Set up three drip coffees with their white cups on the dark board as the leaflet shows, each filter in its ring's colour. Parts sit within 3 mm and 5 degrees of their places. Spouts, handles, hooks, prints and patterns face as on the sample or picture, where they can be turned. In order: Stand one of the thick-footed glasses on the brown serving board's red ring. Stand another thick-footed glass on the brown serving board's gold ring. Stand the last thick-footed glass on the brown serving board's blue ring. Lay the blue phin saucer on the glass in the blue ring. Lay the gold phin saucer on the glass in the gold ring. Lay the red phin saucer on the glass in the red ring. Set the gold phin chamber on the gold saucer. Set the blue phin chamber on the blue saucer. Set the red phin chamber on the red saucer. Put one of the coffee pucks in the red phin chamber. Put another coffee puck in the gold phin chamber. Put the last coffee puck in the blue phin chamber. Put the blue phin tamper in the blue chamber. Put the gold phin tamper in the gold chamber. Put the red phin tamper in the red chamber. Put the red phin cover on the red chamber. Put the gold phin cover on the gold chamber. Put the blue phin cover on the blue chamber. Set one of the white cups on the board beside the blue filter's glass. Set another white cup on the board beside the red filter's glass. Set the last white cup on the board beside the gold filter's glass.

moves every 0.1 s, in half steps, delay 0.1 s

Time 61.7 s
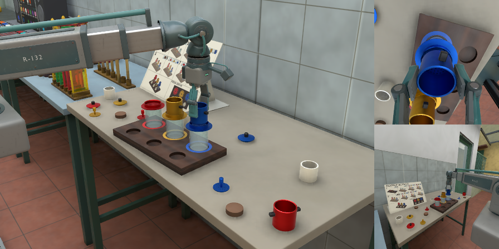C524 R508609527500600499447499415051e483554522

R500520500500500500511
R500514500
hold
hold
hold
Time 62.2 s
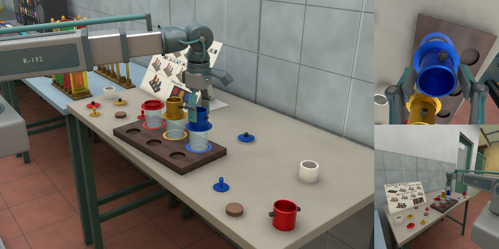C524 R508613527500600499447499415062e483557522

hold
R500484500
R501468499
R504446490500498500500
R511436477500496500508
R527442446500488500500
R545458416500480500500
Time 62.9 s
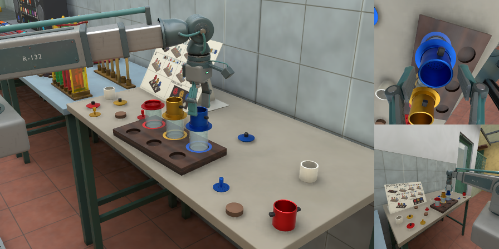C524 R508606525500600499447500415063e484551521

R559480390500470500500
R567500376500466500500
R568518369500462500500
R568528369500460500500
R568536369500458500500
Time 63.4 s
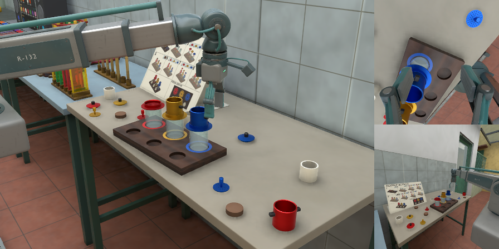C524 R519602505500600500464500407070e494548504

R567540370500456500500
R569544372500456500500
R567548373499456499500
R567548373499456499500
R566550372499456499500
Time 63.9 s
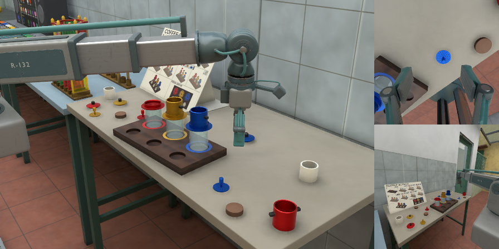C524 R533610479500600501493501400070e508554481

R566548372500458500500
R567548373500460500500
R566548374500464500500
R563544380499466499500
R551538402499474499500
